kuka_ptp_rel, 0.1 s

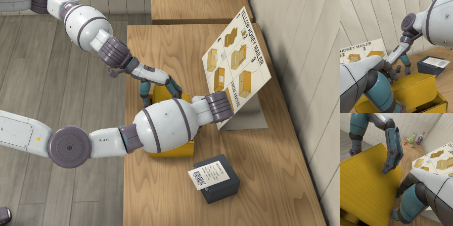R joints 94 28 -39 42 83 -88 -65, 918 -305 71, -12 4 -99, 34 94 0, 18, tips 20 31 153, 23 84 155, 9 54 93. L joints 104 17 -85 90 36 -47 74, 823 -234 131, 12 -41 -91, -92 30 -26, 66, tips 21 -12 154, 30 -98 154, 5 -98 155. Torso joints 408. Base. Camera 476 -1179 1197, 25 63 -74, 94 -35 2

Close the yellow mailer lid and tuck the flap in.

R: GRIP(17.2)
L: PTP_REL {A1 -0.03, A2 0.04, A3 -0.03, A4 0.03, A5 -0.09, A6 0.15, A7 -0.07}
L: GRIP(50.8)
L: SET_thumb({thumb_x -0.1, thumb_y 2.0, thumb_z -0.1})
L: SET_index({index_x 0.0, index_y 1.0, index_z 0.0})
